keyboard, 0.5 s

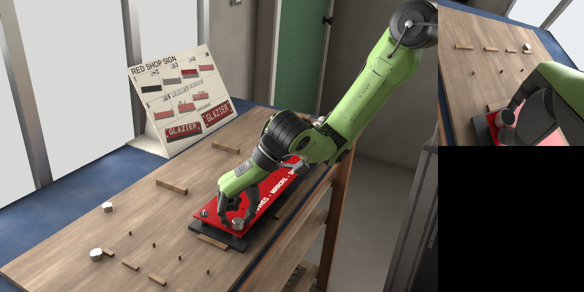R 42 510 655, 0 100 0, -98 0 -17, 14, tips 14 26 124, 16 67 125, 7 44 72, -10 42 64. Base. Camera 579, 0 45 89, 100 -1 0

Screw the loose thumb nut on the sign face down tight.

> x14 thumb -10 14 0 index 10 -13 -1
